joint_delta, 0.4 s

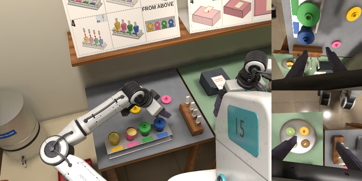R joints 122 40 -96 99 -63 101 -119, 422 -177 170, 0 0 -100, 0 100 0, 128. L joints 106 50 -88 109 104 -66 1, 489 93 131, 27 -48 -84, 86 50 0, 59. Torso joints 207. Base. Camera -87 225 932, 66 -2 -75, -9 -99 -5

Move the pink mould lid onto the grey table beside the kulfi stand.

R500501500500500500500500 L458380478303495500411515 B500500500
